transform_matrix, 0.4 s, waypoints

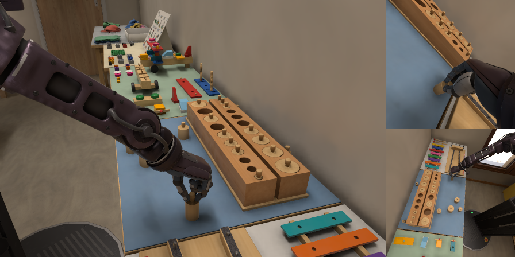R 191 -520 57, 0 0 -100, 93 -38 0, 5, tips 13 30 105, 20 47 105, 5 49 106, -8 34 51, -17 33 46. Base. Camera -116 -827 423, 64 62 -45, 70 -72 -1
matrix: 0.380 0.925 0.000 0.191 0.925 -0.380 -0.002 -0.520 -0.002 0.000 -1.000 0.057; gripper: 0.005; thumb: 0.013 0.030 0.105; index: 0.020 0.047 0.105; middle: 0.005 0.049 0.106; ring: -0.008 0.034 0.051; little: -0.017 0.033 0.046
base: 0.000 0.000 0.000

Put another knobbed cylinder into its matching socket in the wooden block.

matrix: 0.380 0.925 0.000 0.225 0.925 -0.380 -0.002 -0.503 -0.001 0.001 -1.000 0.103; gripper: 0.000; thumb: 0.013 0.037 0.102; index: 0.019 0.046 0.104; middle: 0.005 0.046 0.104; ring: -0.009 0.035 0.049; little: -0.018 0.034 0.045
